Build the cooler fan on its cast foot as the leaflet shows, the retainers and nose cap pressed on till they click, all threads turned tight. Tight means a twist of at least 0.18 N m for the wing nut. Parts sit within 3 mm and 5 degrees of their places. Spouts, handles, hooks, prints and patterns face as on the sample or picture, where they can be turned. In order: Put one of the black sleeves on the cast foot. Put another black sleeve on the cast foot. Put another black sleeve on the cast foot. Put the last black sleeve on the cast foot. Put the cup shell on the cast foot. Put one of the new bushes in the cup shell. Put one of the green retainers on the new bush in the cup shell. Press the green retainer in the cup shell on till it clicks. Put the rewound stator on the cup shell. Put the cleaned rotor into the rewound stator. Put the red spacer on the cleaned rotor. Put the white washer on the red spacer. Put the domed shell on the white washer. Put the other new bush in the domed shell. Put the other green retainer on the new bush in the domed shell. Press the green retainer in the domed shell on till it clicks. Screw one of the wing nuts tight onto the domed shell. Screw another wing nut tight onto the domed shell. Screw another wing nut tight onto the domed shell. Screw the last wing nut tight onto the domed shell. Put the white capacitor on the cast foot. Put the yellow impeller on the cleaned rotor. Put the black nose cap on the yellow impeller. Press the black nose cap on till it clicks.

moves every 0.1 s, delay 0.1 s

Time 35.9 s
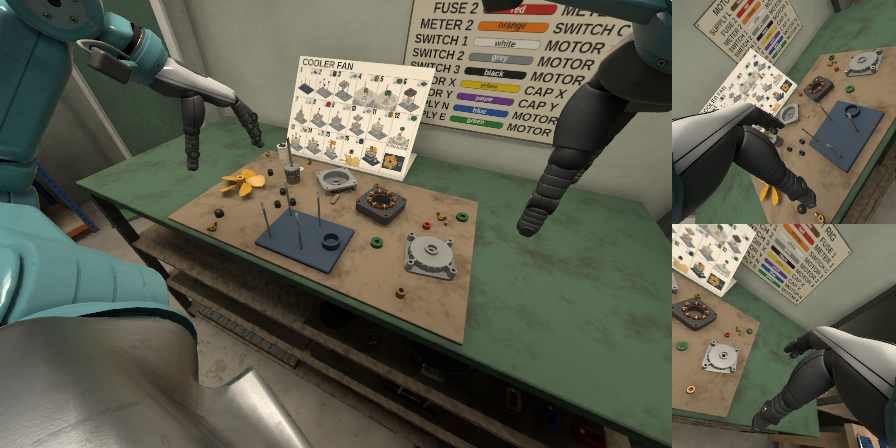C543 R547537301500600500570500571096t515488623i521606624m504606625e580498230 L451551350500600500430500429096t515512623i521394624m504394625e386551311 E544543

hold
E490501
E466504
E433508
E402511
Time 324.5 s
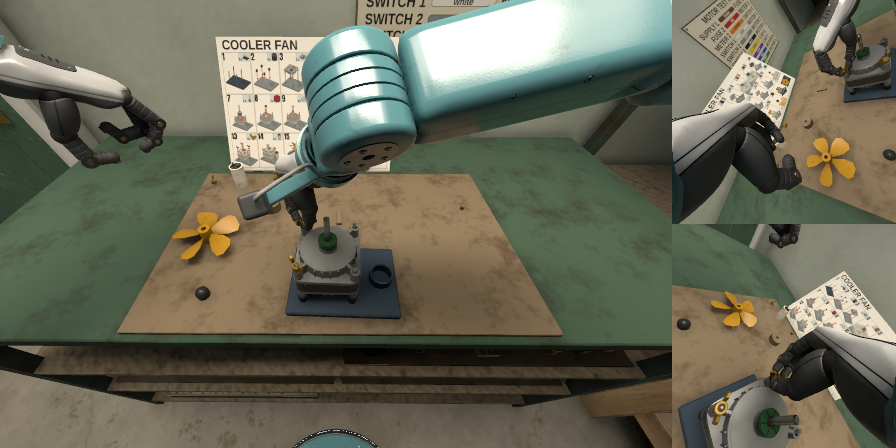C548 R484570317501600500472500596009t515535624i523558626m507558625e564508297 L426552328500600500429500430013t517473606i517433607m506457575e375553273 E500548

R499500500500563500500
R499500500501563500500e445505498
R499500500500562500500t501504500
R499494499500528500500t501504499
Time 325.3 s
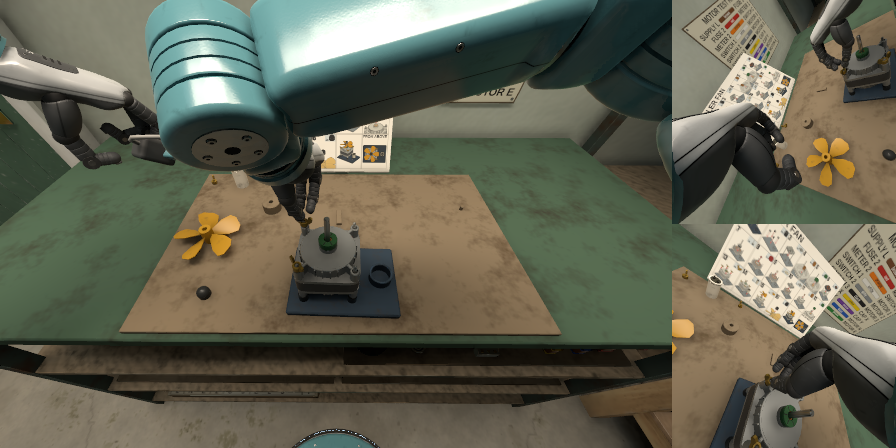C548 R484566317500600500509500600004t515538624i523558625m506555624e554508298 L426552328500600500429500430013t517473606i517433607m506457575e375553273 E500548

R500500500500438500500
R501500499500440500500
R501500500500443501500
R500500501499446501500
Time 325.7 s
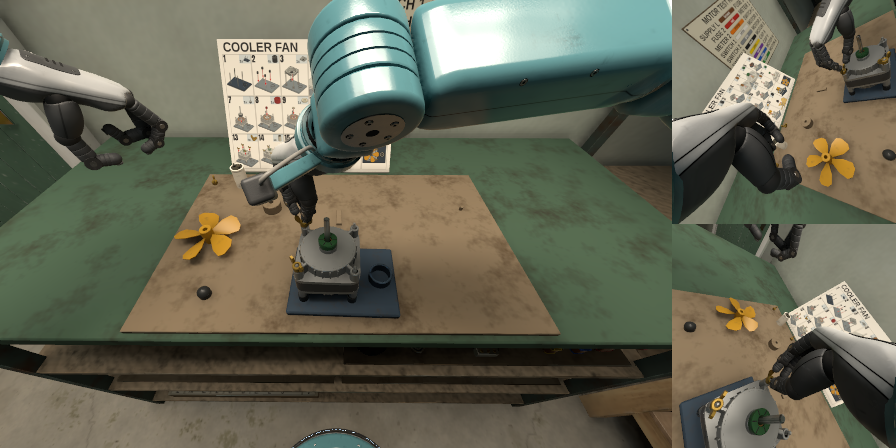C548 R484566317501600501431500572007t515536624i523558625m507557625e575518299 L426553328500600500429500430013t517473606i517433607m506457575e375553273 E500548

R500500502499449501500
R500500501500450500500e505525505
R500501501500450500500e492521507
R500500501500450500500
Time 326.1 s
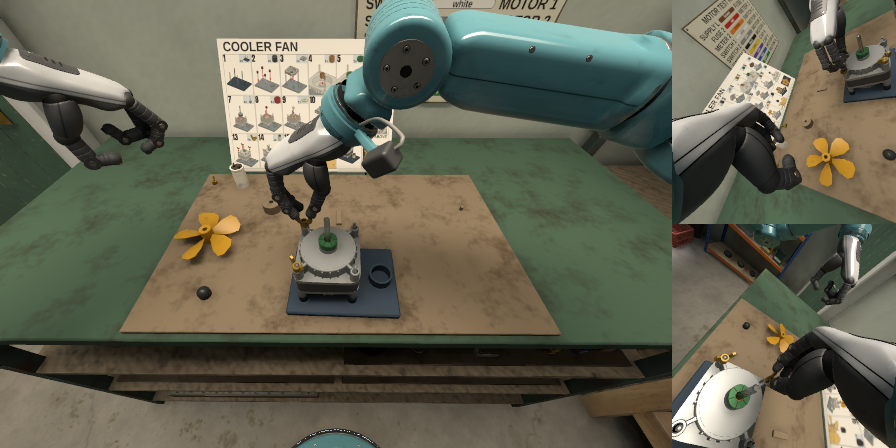C548 R484566317500600500400500509007t515536624i523558625m507558625e577528301 L426552328500600500429500430013t517473606i517433607m506457575e375553273 E500548

R500500501500448500500
R500501500500443500500
R499501500500439500500e446508507
R499500500500438500500
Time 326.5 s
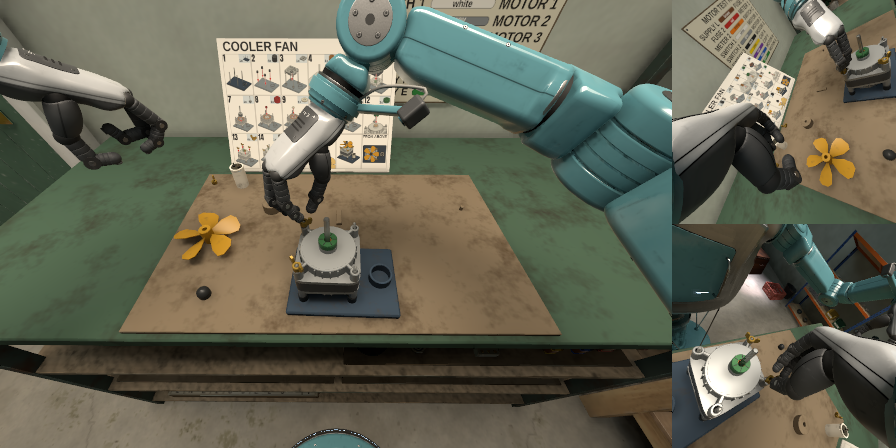C548 R484566317500600499424499435007t515536624i523558625m507558625e561536305 L426552328500600500429500430013t517473606i517433607m506457575e375553273 E500548

R499499500501449500500e445491498
R499500499501472500500
R501500500501491499500
hold
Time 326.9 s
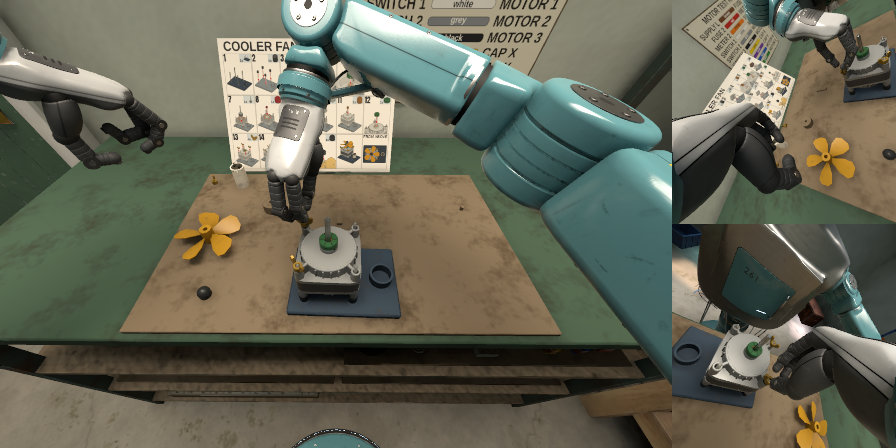C548 R484566317499600499462499408007t515536624i523558625m507558625e547534305 L426552328500600500429500430013t517473606i517433607m506457575e375553273 E500548

hold
R499509500501498500500e500498500
R499516500501500500500e505499500
R500514501500521500500e527502502
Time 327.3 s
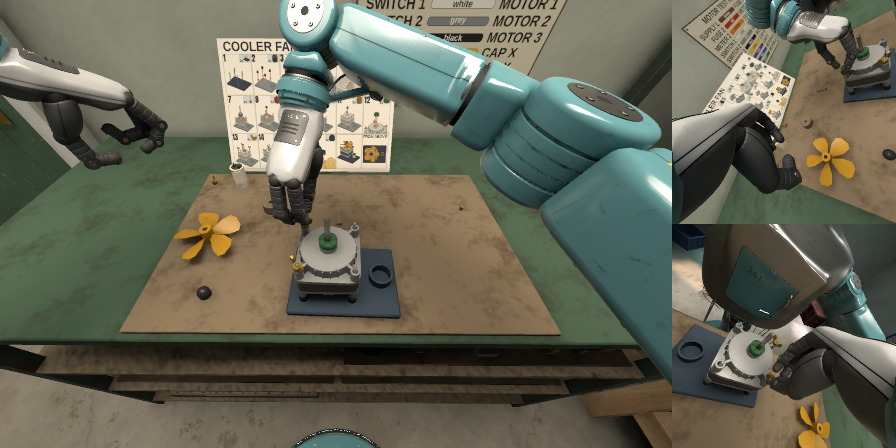C548 R484569318500600500463500407007t515536624i523558625m507558625e548533305 L426553328500600500429500430013t517473606i517433607m506457575e375553273 E500548

R501506501500546500500e552504502
R502501500500560500500
R501500500500563500500
R500499500500559501500e548481489
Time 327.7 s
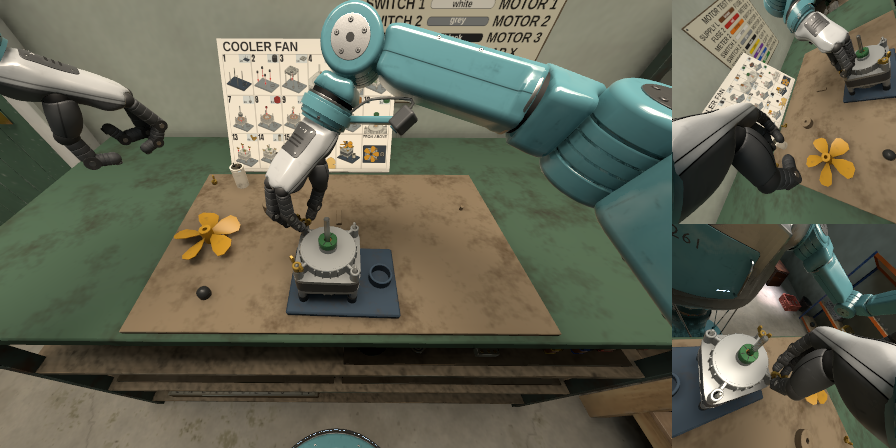C548 R484571317501600501410501457009t515535624i523558626m507560626e569533304 L426553328500600500429500430013t517473606i517433607m506457575e375553273 E500548

R501499500500554501500i501500500
R501499500500550501500t500501500m499497499
R500500500500547501500e510463487
R500500500500546501500m500496499
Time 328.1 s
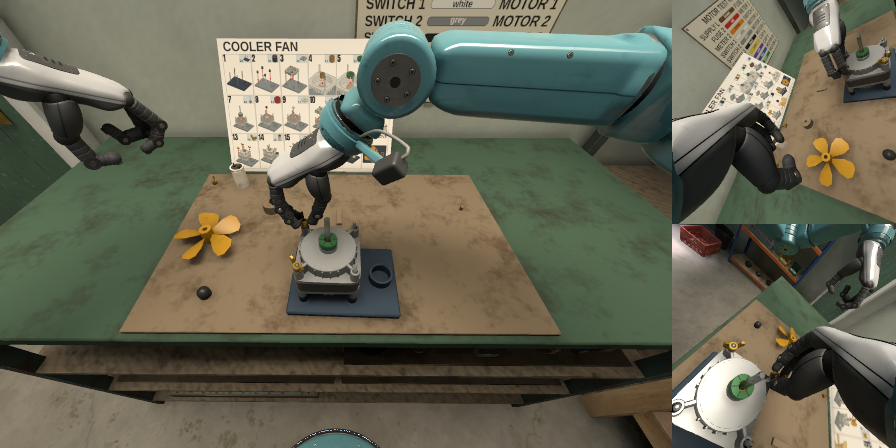C548 R484571317501600500404501528009t515535624i524558626m506560626e578520299 L426553328500600500429500430013t517473606i517433607m506457575e375553273 E500548

R500500500500546501500i499500500m500496498
R500500500500547501500t501502500e481483498
R500500499500550501500
R499499500500555500500m500496499
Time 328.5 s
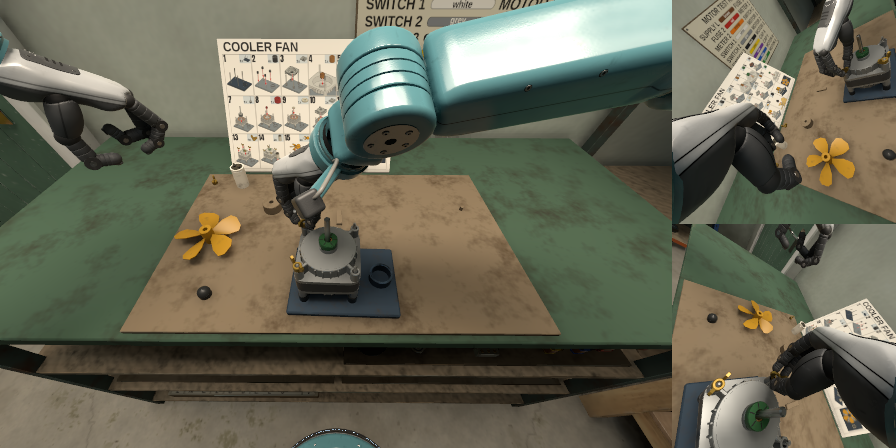C548 R484571317500600500442500581008t515535625i523558626m506558625e571511297 L426553328500600500429500430013t517473606i517433607m506457575e375553273 E500548

R499499500500560500500
R499500500500563500500
R499500500501563500500t500503500
R499500500500563500500m499497498
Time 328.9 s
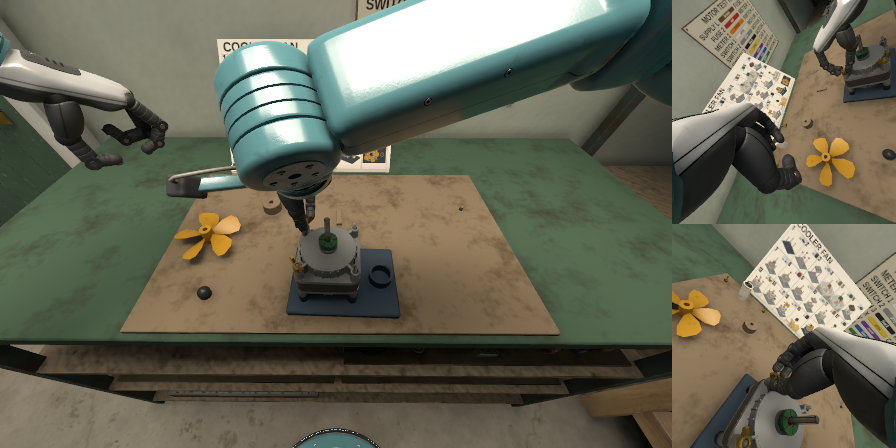C548 R484571318500600500525500597009t515534625i523558626m507558626e549506296 L426553328500600500429500430013t517473606i517433607m506457575e375553273 E500548

R499498499500552500500t501504499
R499491499500510500500t502505498
R500485499500466500500
R501488499499443500500t501502499
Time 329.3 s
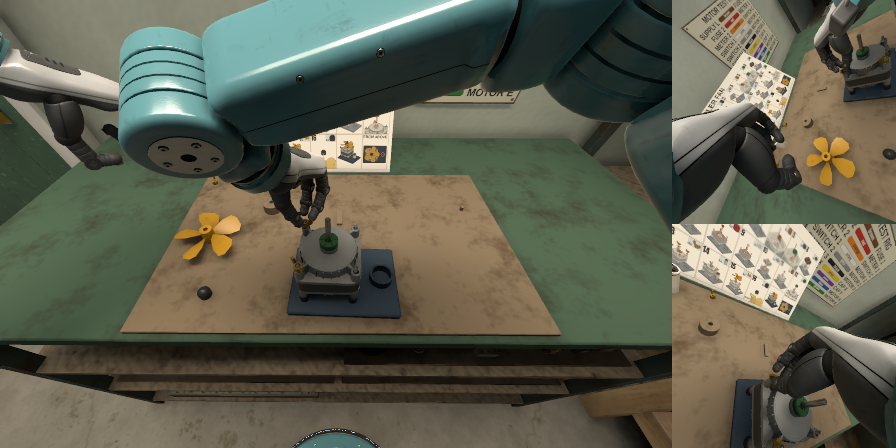C548 R484567317500600500543500590004t516538624i523558626m506556624e545506295 L426553328500600500429500430013t517473606i517433607m506457575e375553273 E500548

R501495499499438500500t500498501m500501501e558504506
R500500500500438500500m501502501e558514506
R500500500500439500500m501502501
R501500500500442501500e547527504
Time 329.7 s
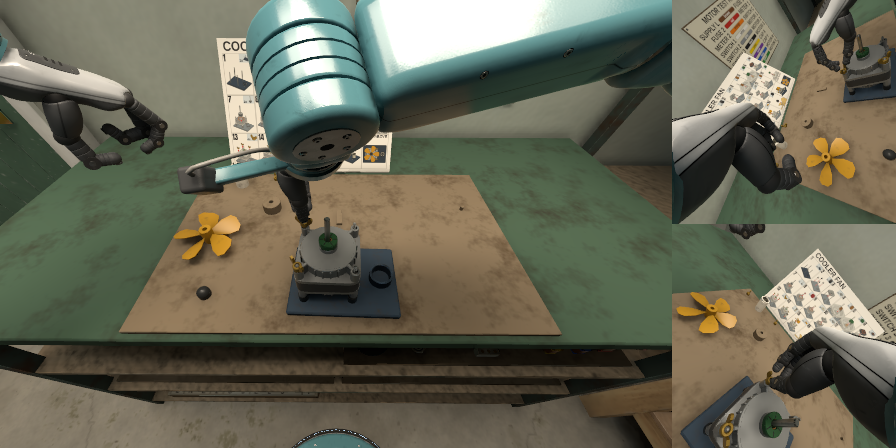C548 R484566317501600500458500591007t516536625i523558626m506557625e568510298 L426552328500600500429500430013t517473606i517433607m506457575e375553273 E500548

R501500501499446501500
R500500501499449501500
R500500501499450501500
R500500501500450500500
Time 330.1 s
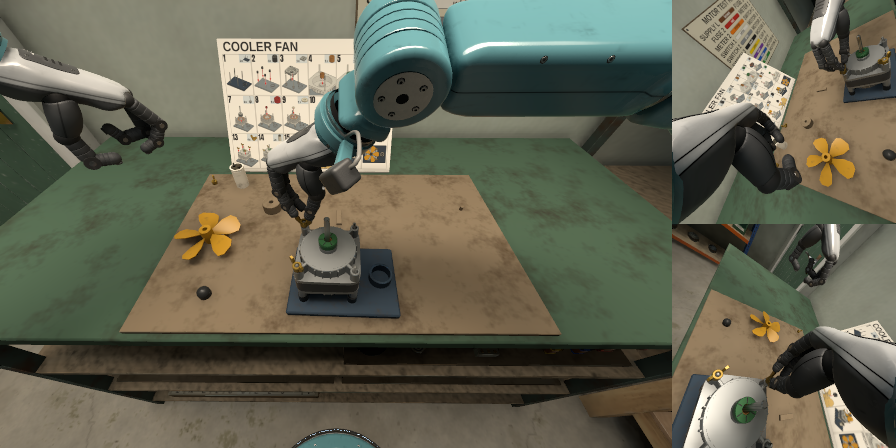C548 R484566317500600500408500538007t516536625i523558626m507557625e579522299 L426553328500600500429500430013t517473606i517433607m506457575e375553273 E500548

R500501501500449500500
R499501501500448500500
R499501501500444500500e465520510
R500500500501440500500
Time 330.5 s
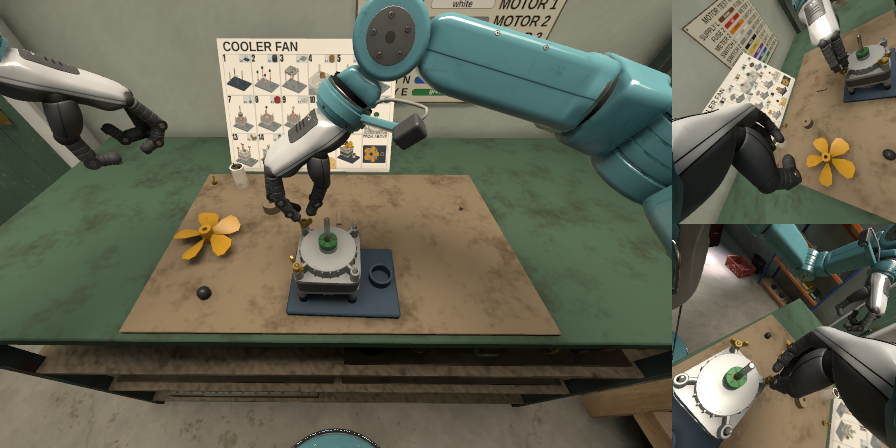C548 R484566318501600500406500465007t516536625i523558626m507557625e570534304 L426553328500600500429500430013t517473606i517433607m506457575e375553273 E500548

R499500500501438501500
R499501500500439500500e437497500
R499500500500457500500
R500499499501481499500
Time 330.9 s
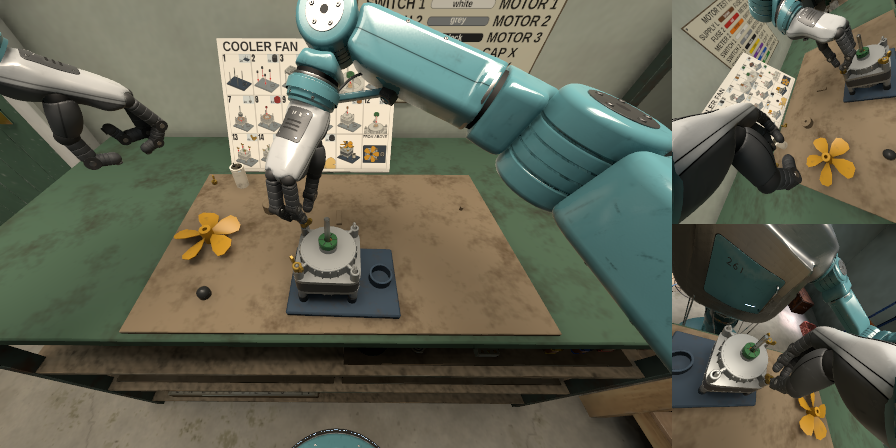C548 R484566317499600499458498409007t516536625i523558626m507557625e548534304 L426553328500600500429500430013t517473606i517433607m506457575e375553273 E500548

R501500500501496499500
hold
hold
R500509500501498500500e502497500
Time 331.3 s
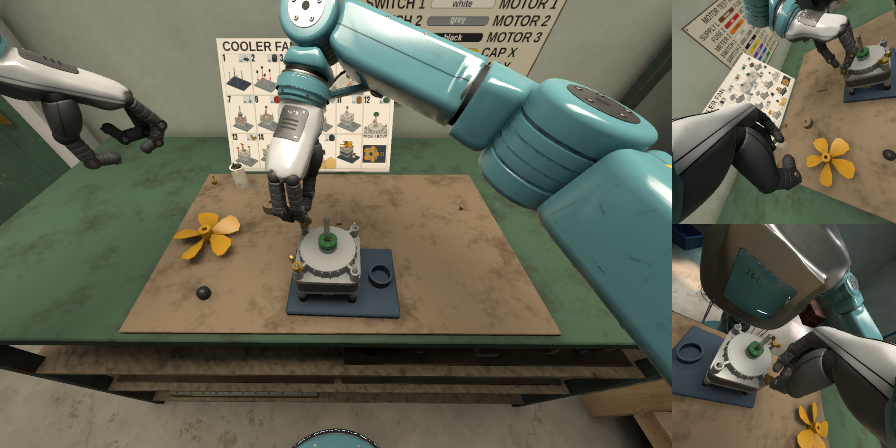C548 R484566317500600499462499408007t516536625i523558626m507557625e547534304 L426552328500600500429500430013t517473606i517433607m506457575e375553273 E500548

R501516500501500500500e505498501
R501513500500521499500e527501502
R501505500500546499500e550504502
R502501500500560500500t500500499e563499498
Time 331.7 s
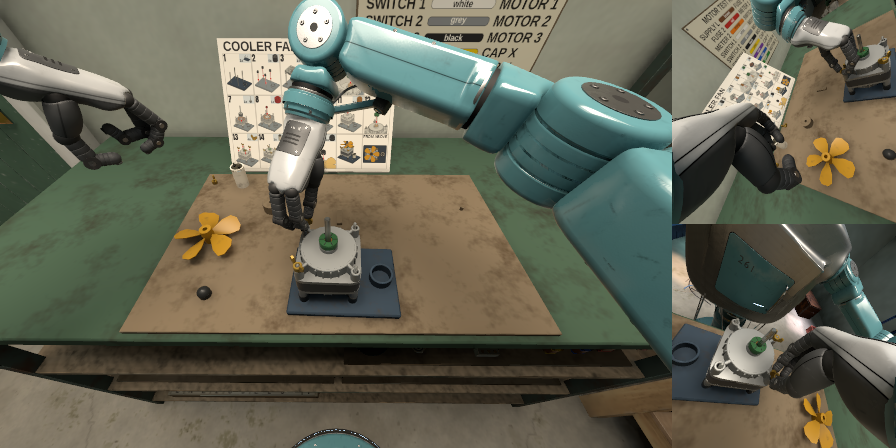C548 R484571317501600500437501422008t515535625i523558626m507559625e557534305 L426553328500600500429500430013t517473606i517433607m506457575e375553273 E500548

R501500500500563501500t500500499m499499500
R500500500500559501500
R500500500500554501500e534472487
R500500500500550501500t500501500
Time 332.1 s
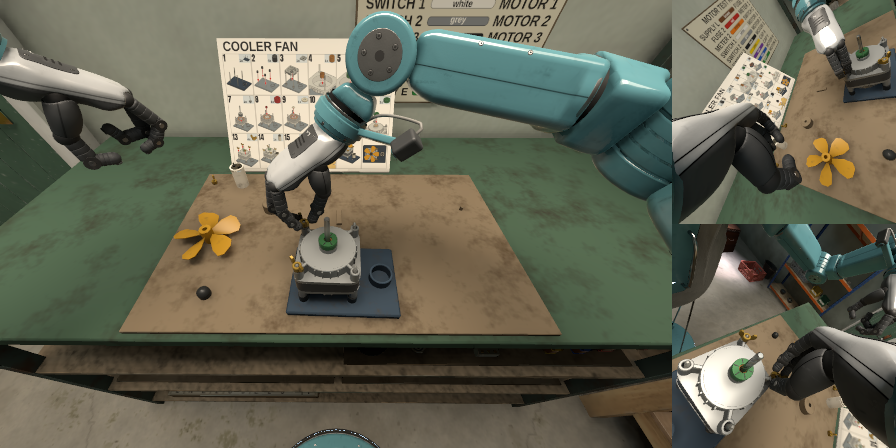C548 R484571317501600500400501494009t515535624i523558626m506559626e576527301 L426552328500600500429500430013t517473606i517433607m506457575e375553273 E500548

R500499500500547501500t500502500m500497499
R500500500500546501500
R501500500500546501500
R500500500500547501500m500497499e482481497
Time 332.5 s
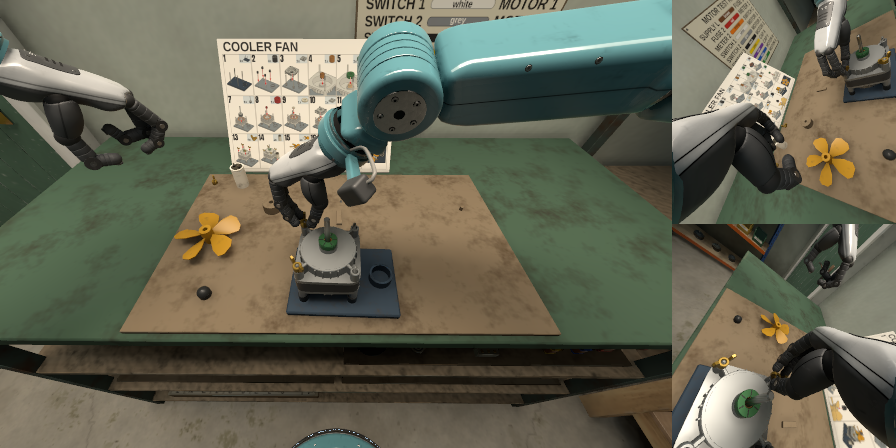C548 R484571317501600500418500557009t515535625i523558626m506559626e577512297 L426553328500600500429500430013t517473606i517433607m506457575e375553273 E500548

R500500500500550500500e473489502
R499500500500555500500m500496499
R499499500500560500500m500496499
R499500500500563500500t500502499m500496498e442484494
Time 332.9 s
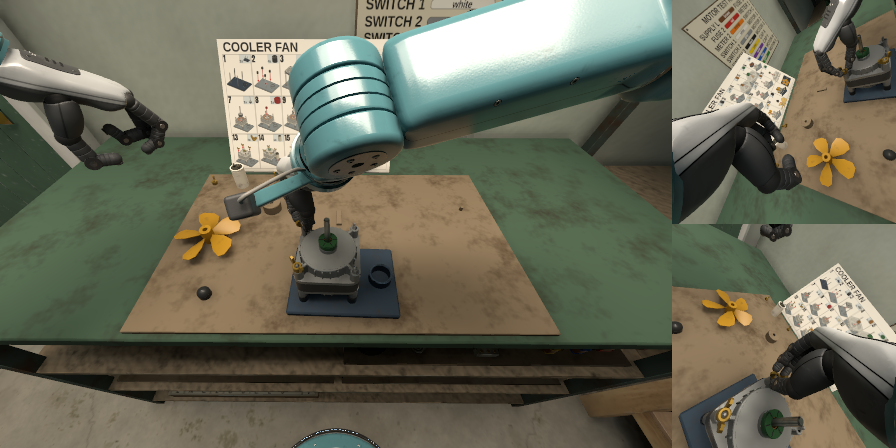C548 R484571317500600500480500598009t515535625i523558626m507559626e561507297 L426553329500600500429500430013t517473606i517433607m506457575e375553273 E500548

R500500500501563500500t500503499e442499497
R499500500501563500500e447521504
R500498499500552500500t501504499m499497498
R500491499499510500500
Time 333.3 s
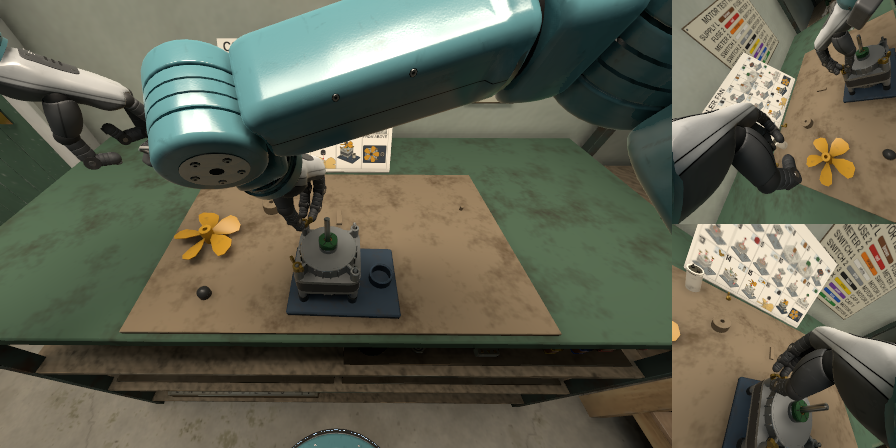C548 R484570317500600500560500580009t514534624i523558626m507558625e541511297 L426552328500600500429500430013t517473606i517433607m506457575e375553273 E500548

R500484500500466500500t501504499e528489500
R501488499500443500500t501502500e549492503
R501496499500438500500t500499501m500500501e558507507
R500500500499437500500m500502502e559518507
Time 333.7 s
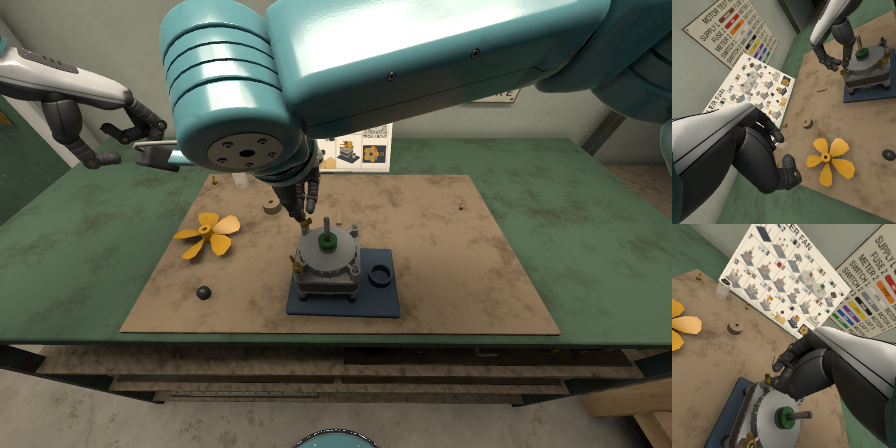C548 R484566317500600500501500600005t515538624i523558626m506555624e557510298 L426553328500600500429500430013t517473606i517433607m506457575e375553273 E500548

R501500500500439500500t500498500
R501500500500442501500
R500500501499444501500m500501500
R500500501499446500500
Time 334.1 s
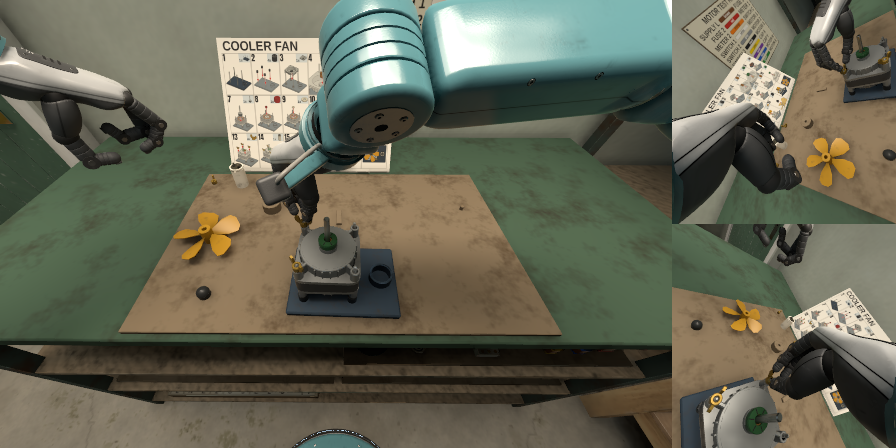C548 R484566317501600500426500567007t515536624i523558626m506557626e576520300 L426552328500600500429500430013t517473606i517433607m506457575e375553273 E500548

R500500501500448500500
R500501501500449501500e500523505
R500501501500449501500
R500500501500449500500
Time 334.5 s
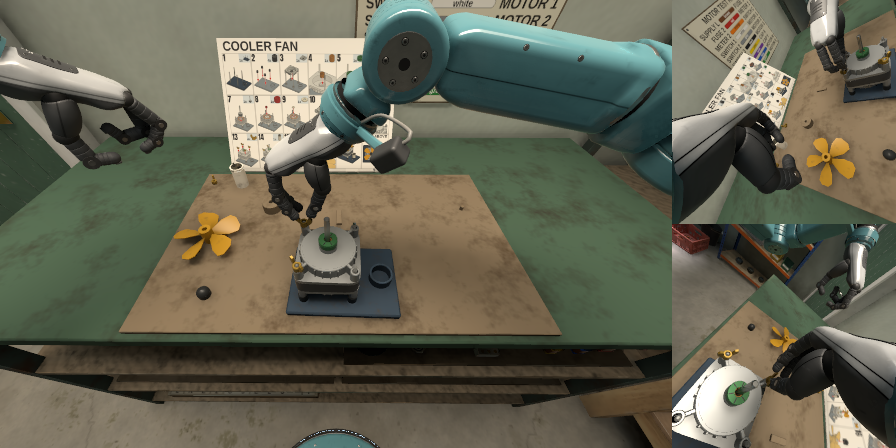C548 R484566317500600500400500500008t515536624i523558626m506558625e577530302 L426552328500600500429500430013t517473606i517433607m506457575e375553273 E500548

R500500501500445500500
R499500501500441500500e451510508
R499501500500438500500
R499500499501440500500e437493500
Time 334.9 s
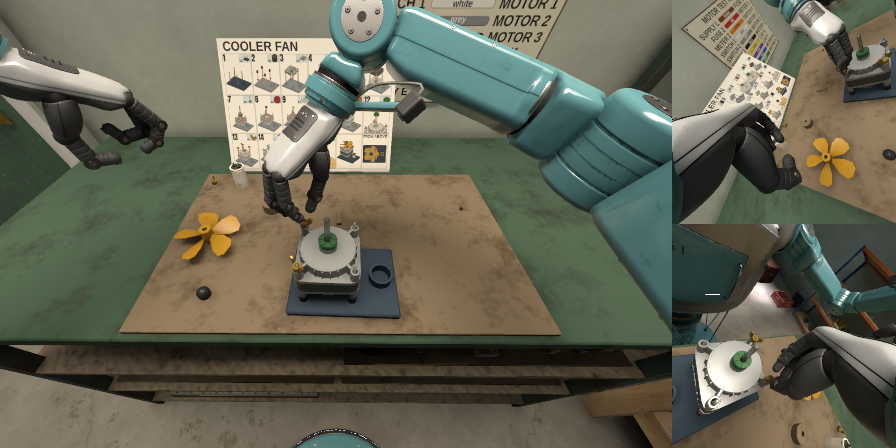C548 R484566318499600500431499427008t515536624i523558626m506558625e558536305 L426552328500600500429500430013t517473606i517433607m506457575e375553273 E500548

R500500499501459500500
R500500500501483499500
hold
hold
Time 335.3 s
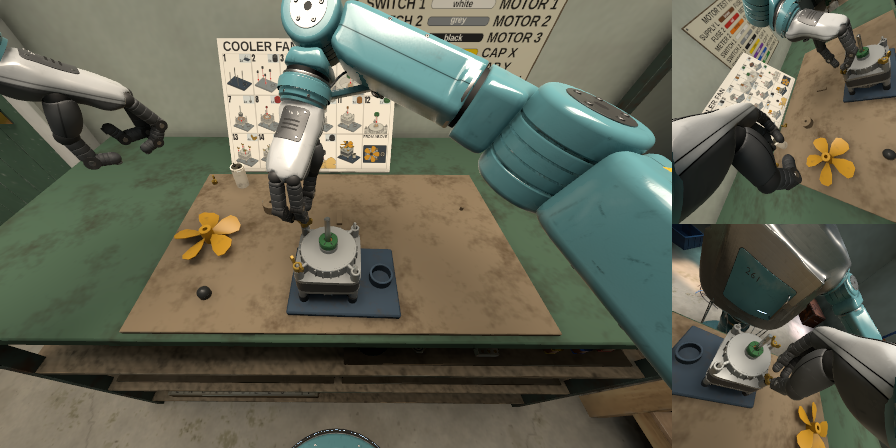C548 R484566317499600499462499408008t515536624i523558626m506558625e547534304 L426552328500600500429500430013t517473606i517433607m506457575e375553273 E500548

R500500500
R500504500500499500500e501497500
R500512500500497500500e500497500
R500515501500507500500e512500501
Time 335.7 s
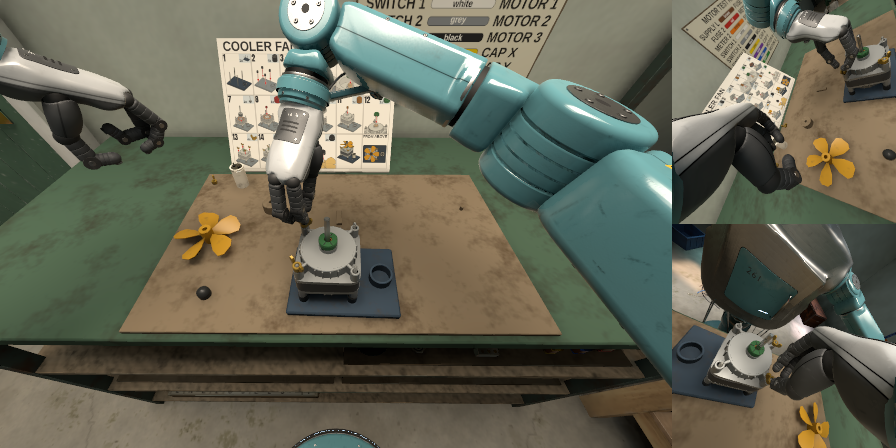C548 R484568317500600500463499407008t515536624i523558626m506558625e547534304 L426552328500600500429500430013t517473606i517433607m506457575e375553273 E500548

R500510500501532500500
R502503500500553500500
R502500500500562500500
R501500500500561500500
